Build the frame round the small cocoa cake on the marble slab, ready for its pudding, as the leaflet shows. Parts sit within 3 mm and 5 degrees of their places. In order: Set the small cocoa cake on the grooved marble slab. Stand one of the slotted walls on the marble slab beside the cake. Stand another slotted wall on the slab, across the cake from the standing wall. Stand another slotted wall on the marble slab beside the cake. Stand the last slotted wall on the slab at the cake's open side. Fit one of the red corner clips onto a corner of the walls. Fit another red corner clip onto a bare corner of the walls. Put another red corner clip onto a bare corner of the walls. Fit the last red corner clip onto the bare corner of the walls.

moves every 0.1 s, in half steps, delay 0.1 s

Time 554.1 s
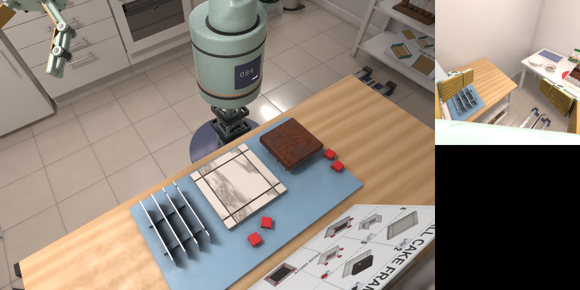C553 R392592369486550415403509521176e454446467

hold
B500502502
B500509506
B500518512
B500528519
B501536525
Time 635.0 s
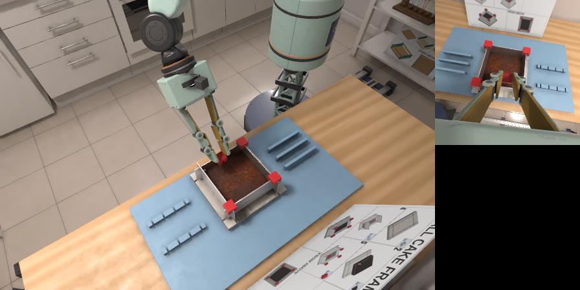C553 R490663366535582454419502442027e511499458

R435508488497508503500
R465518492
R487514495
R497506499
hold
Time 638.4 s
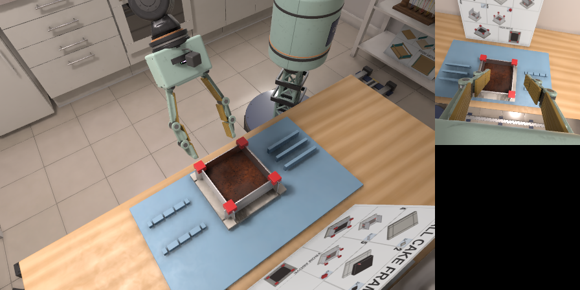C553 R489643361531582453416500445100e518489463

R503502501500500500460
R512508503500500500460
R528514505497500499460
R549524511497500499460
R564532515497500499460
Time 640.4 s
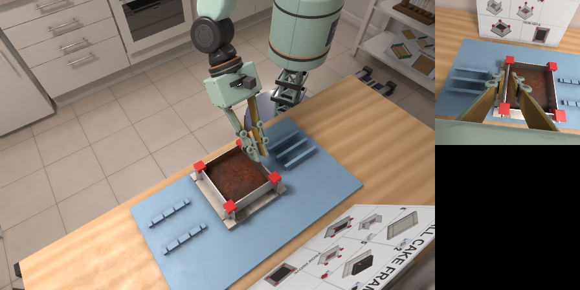C553 R522669368533580449417500445019e523496451

R501532502
R498518501
R500506500
hold
R500500500500500500482
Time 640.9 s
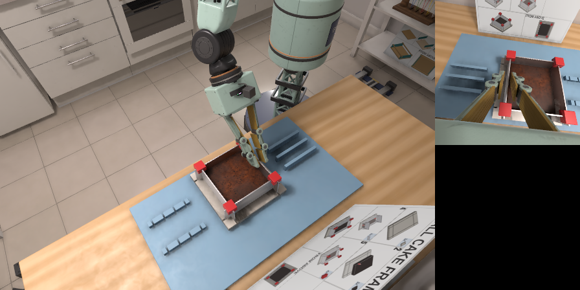C553 R522675368534579449417500445019e521500449

hold
hold
hold
hold
hold
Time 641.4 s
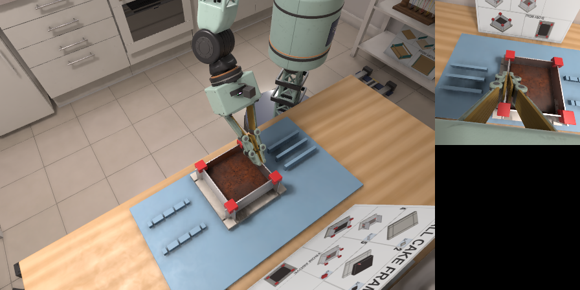C553 R522675368534579449417500445002e521500449

hold
hold
R500500500500500500510
R500500500500500500503
hold
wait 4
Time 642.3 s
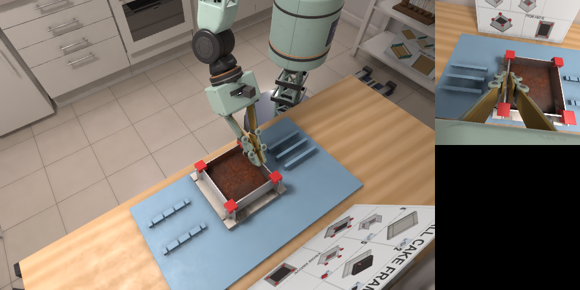C553 R522675368534579449417500445008e521500449

hold
R500484500500500500510
R500466500
R496442502
R487426500500500500540
R473418499500498500540
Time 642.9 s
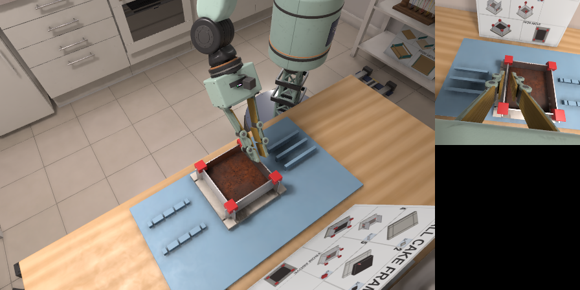C553 R521664368533579449416500445029e524491455

R459418497502498499540
R454424495501500497540
R457432498499500498540
R469450499500500500528
R479468497
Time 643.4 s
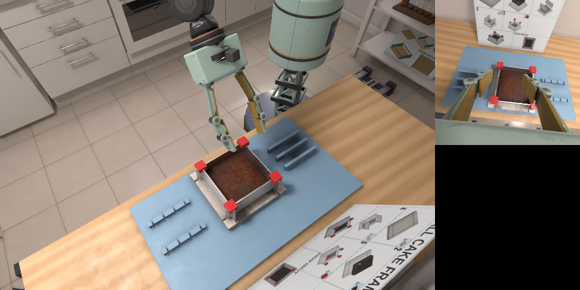C553 R511645368534579449417500445093e525483464

R489484496
hold
R500500500
hold
hold
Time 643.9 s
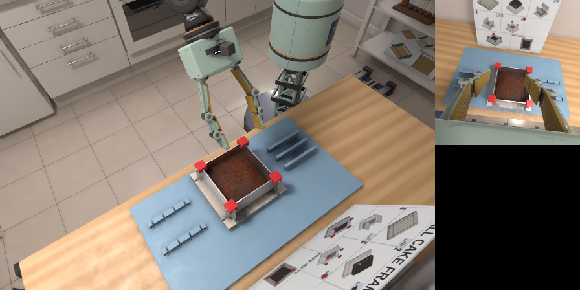C553 R509642367533580449416500445100e526481466

hold
R497516493500500500460
R494534483500500500460
R490558469503500501460
R488572464503500501460
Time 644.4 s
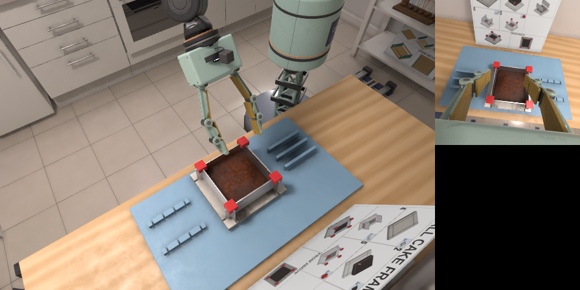C553 R508647364534580450417500445092e524484463

R486582465501500502460
R489586472499500503460
R494578483499502503473
R498572492
R500552500
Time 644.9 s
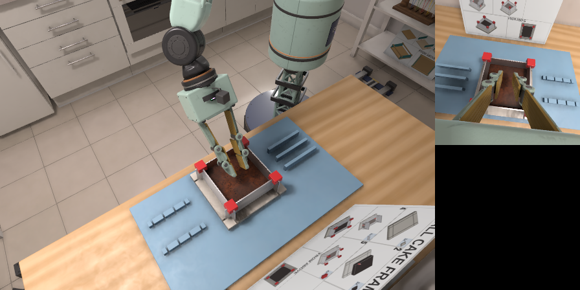C553 R505671357534581452417502444030e516504449

R501536502
R501522502
R500518500
hold
R500504500
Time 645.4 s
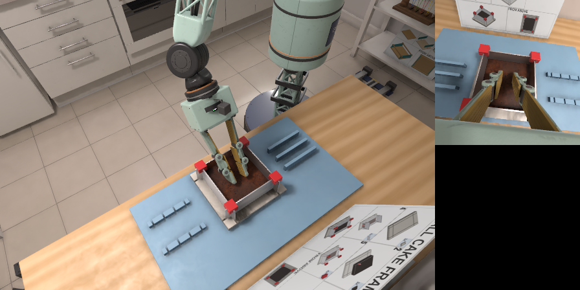C553 R505677357533581451417500445030e515507447

hold
hold
R504502498
R508502498
hold
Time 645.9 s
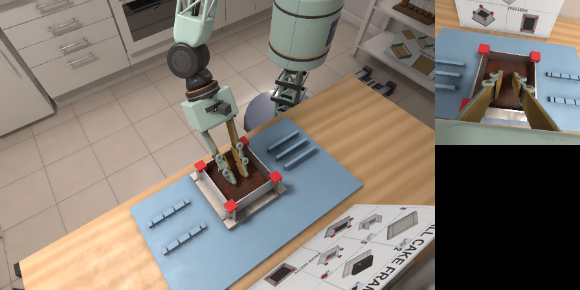C553 R506677357532581451416500445030e515507447

hold
R502502499
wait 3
R502502499
R504500498
R504496498
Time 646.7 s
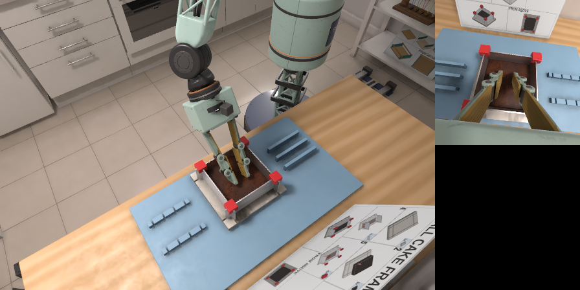C553 R507677357532581451416500445030e515507446

R502490499
R500482500
R500478500
R500486500
hold
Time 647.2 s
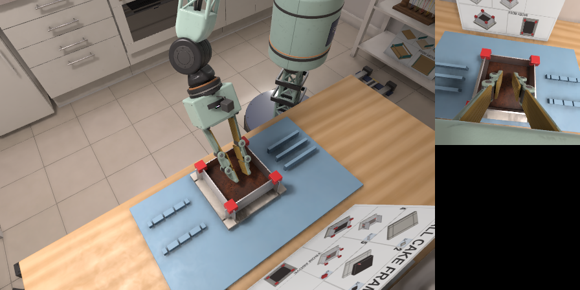C553 R507673357532581451416500445030e517504448

hold
hold
R498484501
R498466501
R499442503
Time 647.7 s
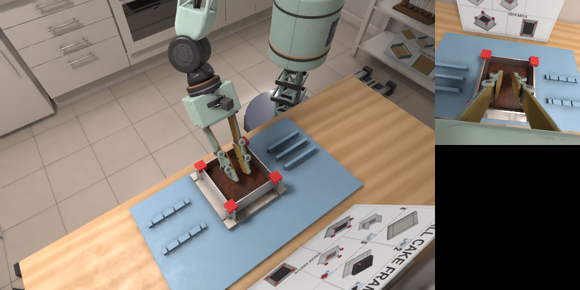C553 R507672357533581451416500445030e517504448

R499424503500500500540
R494412511500500500540
R487410519500498500540
R484416523502498499540
R488424521502498499540
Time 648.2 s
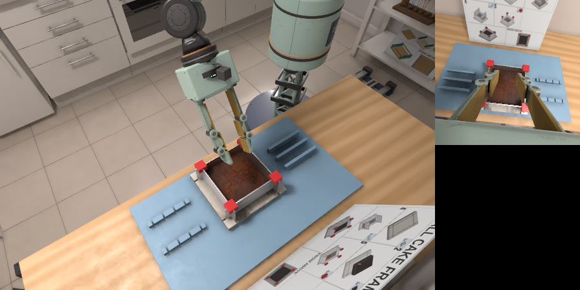C553 R505650360532581450416499445059e522490458

R491442515502498499535
R492462510
R495484502
R498496501
hold
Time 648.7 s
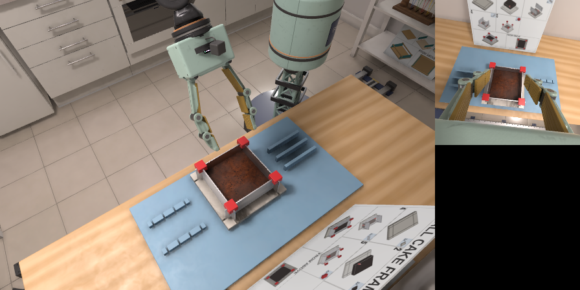C553 R503638363532581451417500445101e525482466

hold
hold
hold
hold
hold
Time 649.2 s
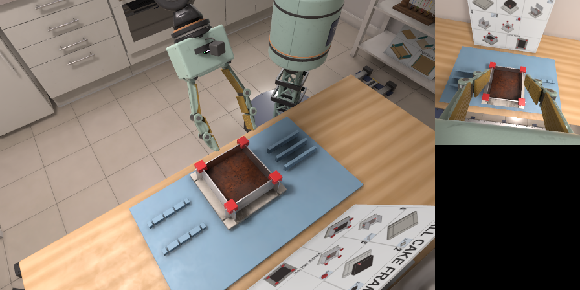C553 R503639363532581451417500445101e525482465

hold
hold
hold
hold
hold
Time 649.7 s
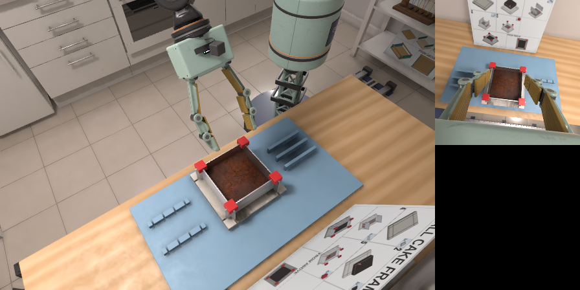C553 R503639363532581451417500445101e525482465

done
